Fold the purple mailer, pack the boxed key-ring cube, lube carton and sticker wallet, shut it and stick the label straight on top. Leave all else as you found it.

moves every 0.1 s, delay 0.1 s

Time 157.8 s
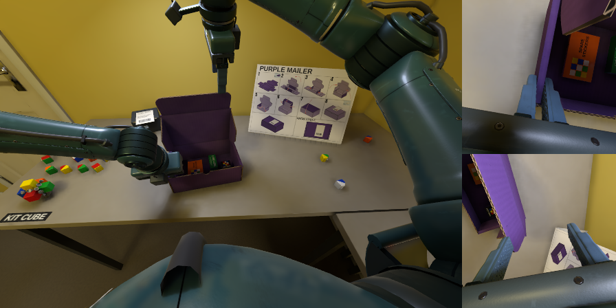C543 R493540359493595531479468592076e563515320 L453597327491590542598500521009e395516278 E487543

R505528483498500499500
R504530486494500498500
R503533489491500498500
R502536495488500497500
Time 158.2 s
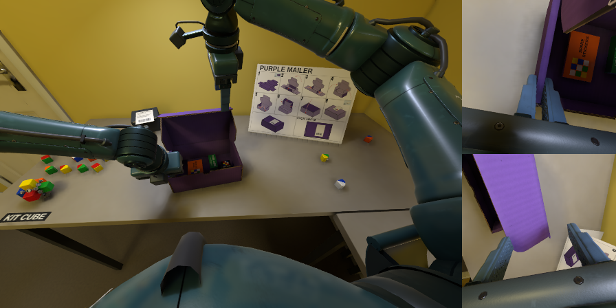C543 R495551352495597523479476595076e566519321 L453597326491590542598500521009e395516277 E487543

R501536499486500497500
R499534504485500496500
R499530507486500496500
R499519506491500498500
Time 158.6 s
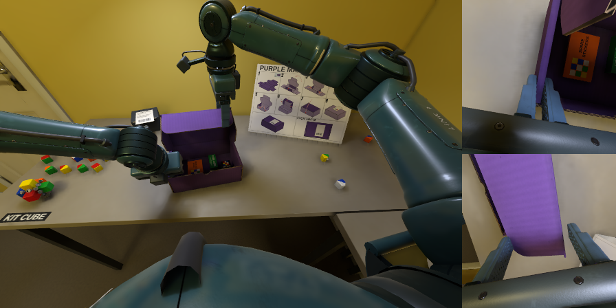C543 R494564353500600503478497597076e561526323 L453597326491590542598500521009e395516277 E487543

R500509503
hold
hold
R500503501500500499484
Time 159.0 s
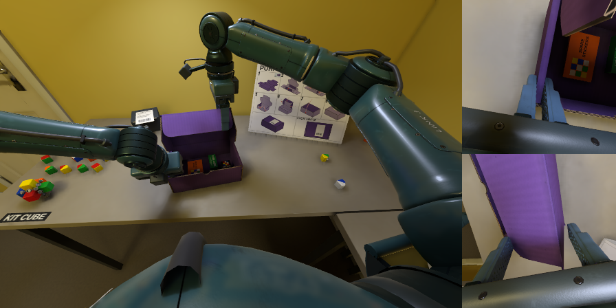C543 R494566353500600500478500598076e560528323 L453597326491590542598500521009e395516277 E487543

R500505502
R500506502
R500508501
R502512496502500500500
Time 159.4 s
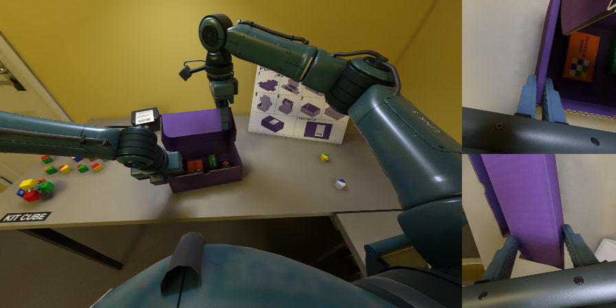C543 R494567354501600500478500598060e560528324 L453597326491590542598500521009e395516277 E487543

R503516490503500501500e513505500
R503518487504500501500
R503520487504500501500
R503521488505500501500
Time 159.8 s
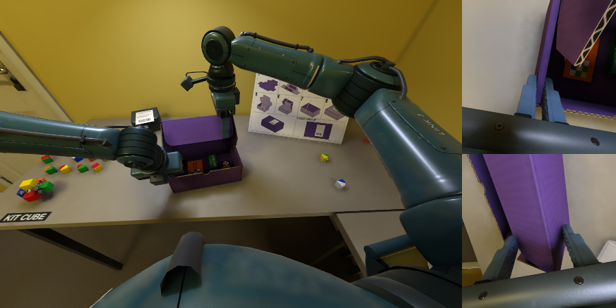C543 R495573349499600505478494597061e566531323 L453597326491590542598500521009e395516277 E487543

R503520490505500501500
R503515493
hold
hold
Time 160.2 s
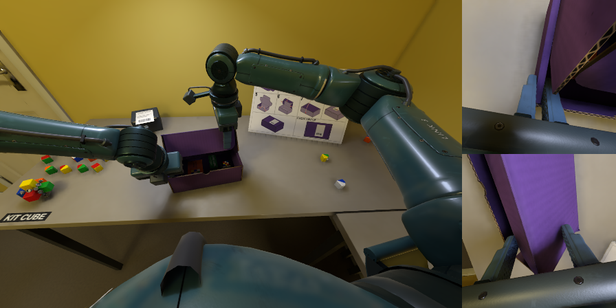C543 R496578346497599511478489597061e569533323 L453597326492590542598500521009e395516277 E487543

hold
L501504499499500500521
L501503499499499500500
hold
L501498500
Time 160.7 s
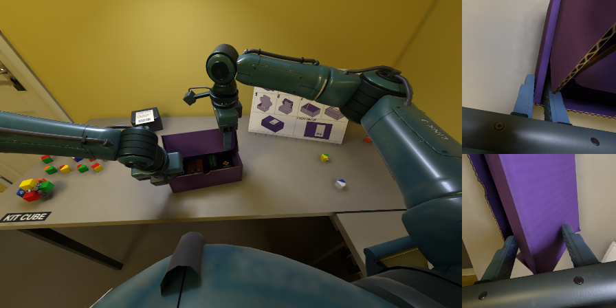C543 R496578346497599510478489597061e569533323 L453597326491591541598500522023e395516278 E487543

L502484495500500500500
L500470489
L490467485
R501504500500500499500 L477473484
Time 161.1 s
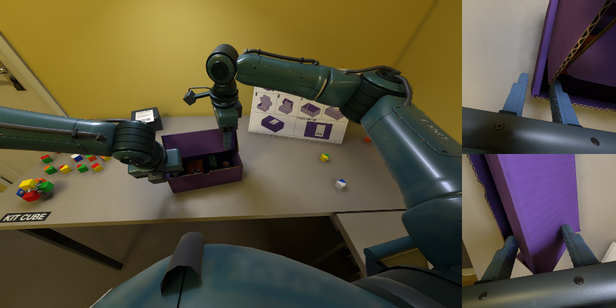C543 R496578346497599510478489597061e569533323 L453589323491591541598500521030e392512273 E487543

R501509498502500500500 L466482484e471495462
R502514495505500501500 L460488485e469501458
R502517492504500501500 L457491485e470507455
R503517492503500500500 L460492486
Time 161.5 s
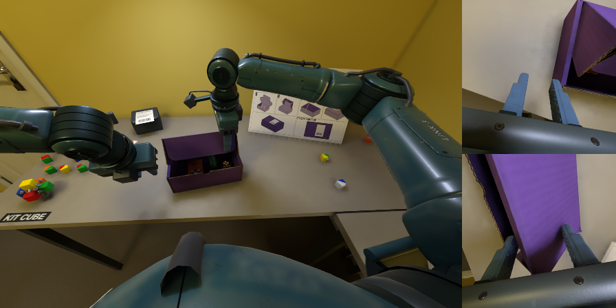C543 R496581345496599516478484596061e572534323 L439582316491591542598500521030e380512255 E487543

R503517492 L474496491
R503516491 L490499497
R502511494
hold
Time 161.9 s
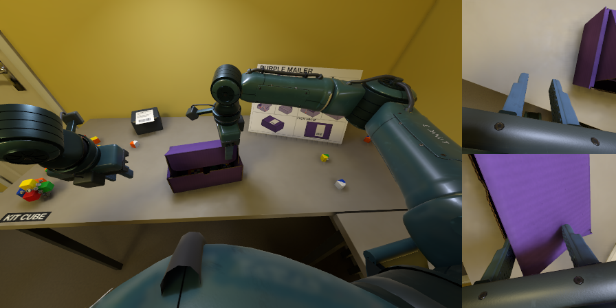C543 R497586341496598518478481596062e573537322 L430580313491591541598500521030e375514248 E487543

hold
R502505496496500498522
R502507493493500498500
R502508491490500498500
